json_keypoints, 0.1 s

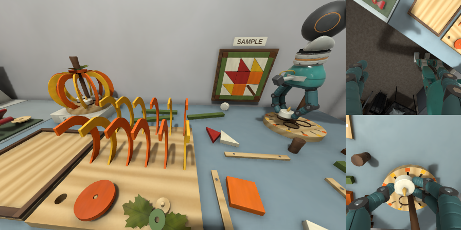R 335 -530 63, -3 -16 -99, 95 -30 2, 29, tips 0 -23 146, 12 24 147, -12 23 146. L 299 371 316, 0 0 -100, 0 -100 0, 126, tips 0 75 145, 12 -74 147, -12 -74 147. Base. Head -25 29. Camera 190 -39 234, 79 -37 -48, -43 -90 0
{"right": {"points": [338.5, -510.4, 181.1, 311.7, -522.4, 62.2, 358.5, -537.2, 63.3], "thumb": [0.0, -22.8, 145.6], "index": [11.5, 24.0, 146.5], "middle": [-11.5, 22.9, 146.1]}, "left": {"points": [298.7, 370.9, 436.2, 299.4, 297.6, 316.3, 299.0, 443.7, 316.1], "thumb": [0.0, 75.1, 145.4], "index": [11.5, -74.0, 146.6], "middle": [-11.5, -74.0, 146.6]}, "base": [0.0, 0.0, 0.000], "head": [-0.441, 0.499]}

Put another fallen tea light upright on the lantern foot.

{"right": {"points": [322.3, -527.6, 178.1, 308.1, -547.4, 59.3, 342.6, -546.7, 60.1], "thumb": [0.0, -12.2, 142.4], "index": [11.5, 14.9, 144.7], "middle": [-11.5, 14.8, 143.5]}, "left": {"points": [298.9, 371.0, 436.3, 299.6, 297.7, 316.4, 299.2, 443.8, 316.2]}, "base": [0.1, 0.2, 0.000]}
